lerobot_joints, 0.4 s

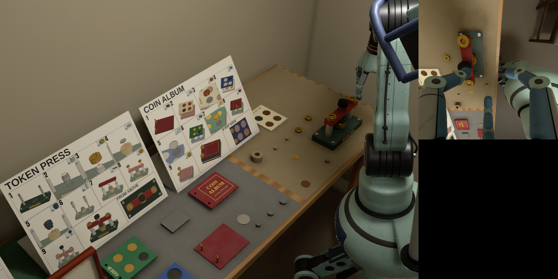R joints 96 2 122 12 58 144, -36 -359 217, 0 0 -100, -39 92 0, 69, tips 0 -43 147, 37 22 147, -37 21 147. Torso joints 230. Base. Camera 343 1015 1132, 8 -76 -65, -99 -10 0
{"j1.pos": 96.0, "j2.pos": 2.2, "j3.pos": 121.6, "j4.pos": 11.6, "j5.pos": 57.6, "j6.pos": 144.5, "grip.pos": 49, "thumb_x.pos": 0.0, "thumb_y.pos": -42.7, "thumb_z.pos": 147.0, "index_x.pos": 36.9, "index_y.pos": 21.6, "index_z.pos": 146.7, "middle_x.pos": -36.7, "middle_y.pos": 21.1, "middle_z.pos": 146.9, "t1.pos": 230.4, "forward.pos": 0.0, "left.pos": 0.0, "turn_left.pos": 0.0}

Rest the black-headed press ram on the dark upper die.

{"done": true}
